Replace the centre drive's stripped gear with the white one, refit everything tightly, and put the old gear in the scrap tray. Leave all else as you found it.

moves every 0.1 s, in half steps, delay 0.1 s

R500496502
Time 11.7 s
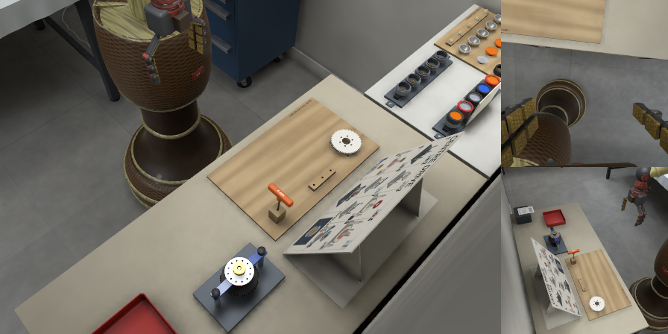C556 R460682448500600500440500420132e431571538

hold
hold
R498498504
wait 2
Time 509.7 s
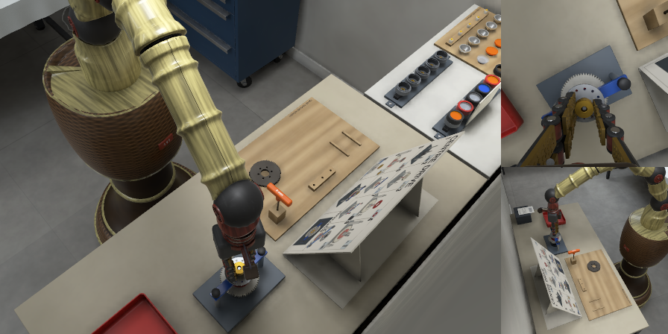C556 R499726340500600500594500533026e448605416

R498496503500600500500
R498496503500624500500
R498496503500626500500
R498496503498628499500
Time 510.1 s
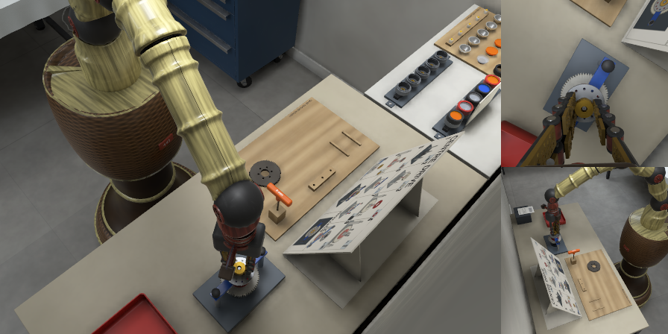C556 R499726340500600500595500469026e448605416

R498496503498628499500
R498496503500626500500
R497496505500626500500
R497496505500628500500
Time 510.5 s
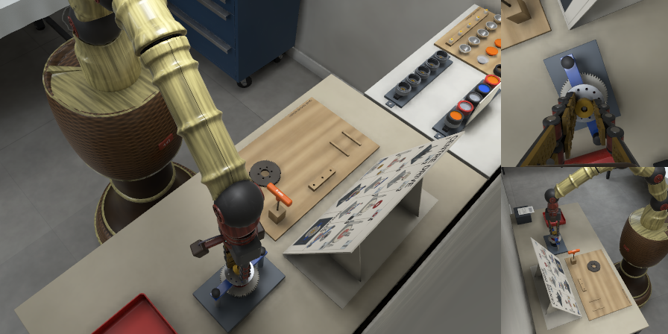C556 R499726339500600500535500406026e448605416

R497496505500628500500
R497496505500628500500
R497496505500626500500
R497496505500626500500
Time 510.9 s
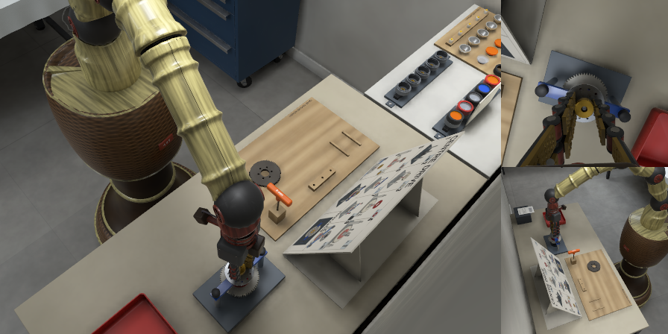C556 R499726339500600500449500414026e448605416

R499496506500628500500
R499496506500628500500
R499496506498626499500
R499496506498626499500
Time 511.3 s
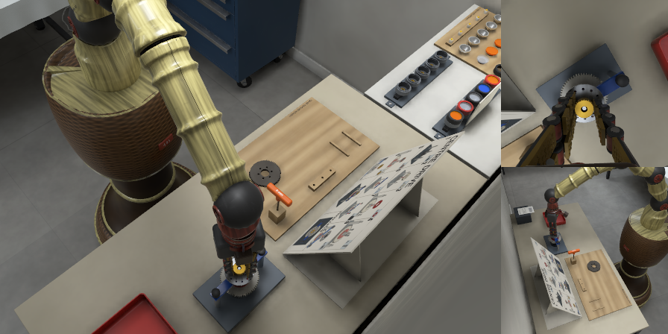C556 R499726339500600500401500485026e448605416

R499496506500628500500
R499496506501628498500
R500496504501626498500
R500496504500626500500
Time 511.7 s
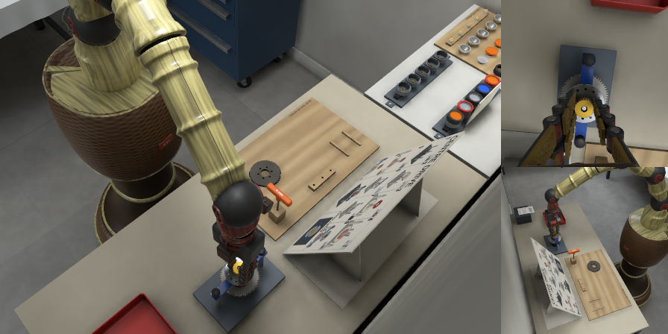C556 R498726339500600500434500575026e448605416

R500496504500628500500
R500496504498626499500
R500496504498626499500
R500496504498626499500
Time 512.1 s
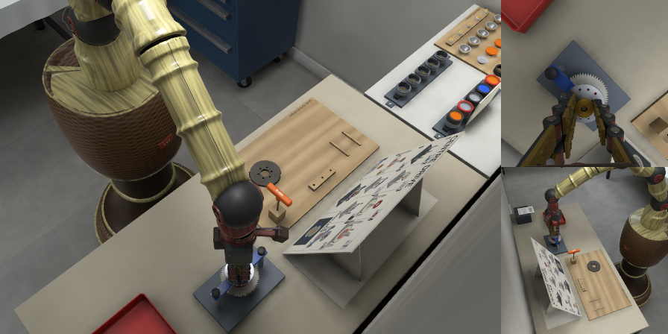C556 R498726340500600500518500598026e448605416

R500496504498618499510
R501496503500576500500
R501496503500532500500
hold
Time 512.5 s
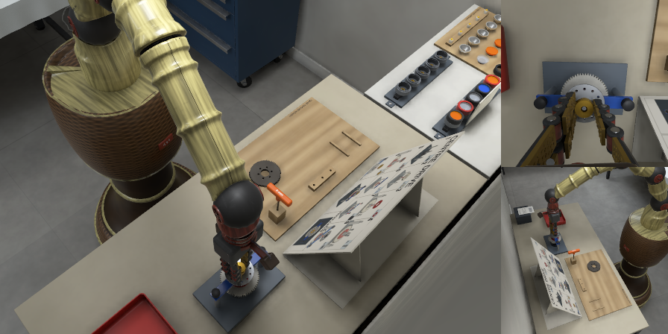C556 R499726340500600501567500574026e448605416

hold
R498496503
hold
hold
hold
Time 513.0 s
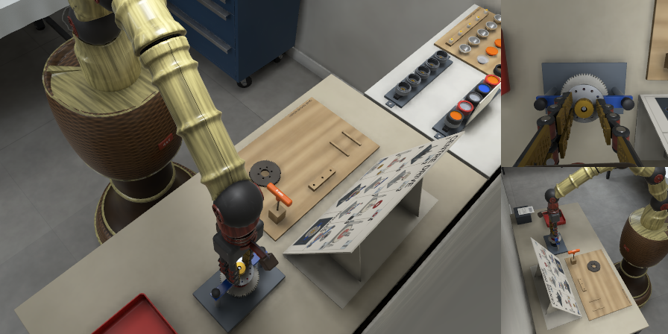C556 R498726340500600500568500573036e448605416

R501496503500454500500
R501496503500406500500
R499496502500382500500
R499496502500382500500
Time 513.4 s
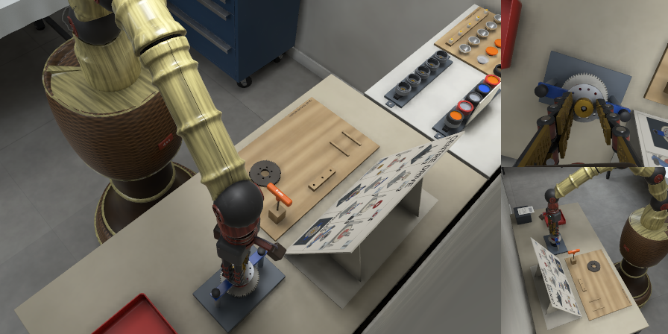C556 R499726340500600500533500595036e448605416

R498496503500382500500
R500496504500382500500
R498496503500382500500
R499496502500382500500
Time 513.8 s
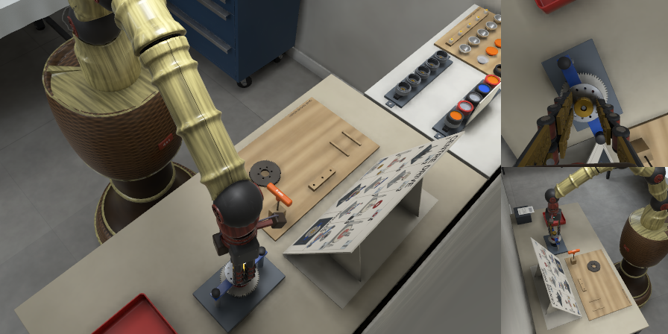C556 R499726340500600500452500588036e448605416

R499496502500382500500
R501496503500382500500
R500496504500382500500
R498496503499382502500
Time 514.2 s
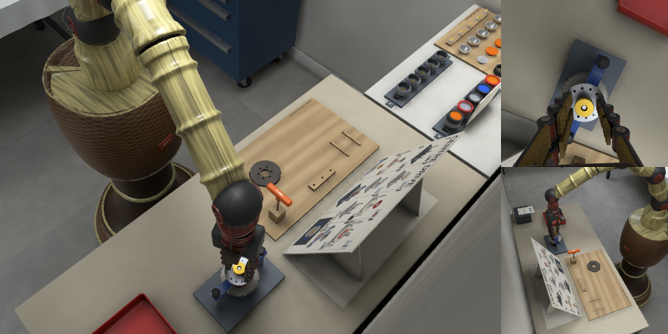C556 R499726340500600500401500513036e448605416

R498496503499382502500
R501498503500382500500
R501498503502382501500
R499496502500388500464
